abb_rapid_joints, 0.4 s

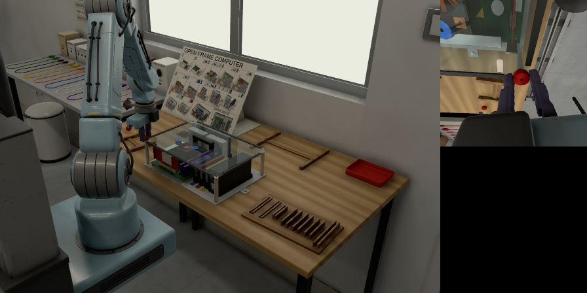R joints -46 32 -8 117 -1 37 96, 401 290 113, 0 1 -100, -96 -30 0, 22. Torso joints 472. Base. Camera -356 -781 742, 64 62 -46, 70 -72 0
MoveAbsJ [-46.4,31.5,-7.9,116.9,-1.3,37.0,95.9], vmax, fine, tool0;
g_MoveTo 21.9;
Set_torso [471.5];
Set_base [0.0,0.0,0.0];

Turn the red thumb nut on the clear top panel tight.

MoveAbsJ [-39.4,31.6,2.2,116.5,-11.6,36.9,72.2], vmax, fine, tool0;
g_MoveTo 36.9;
Set_torso [472.5];
Set_base [0.0,-0.2,0.0];
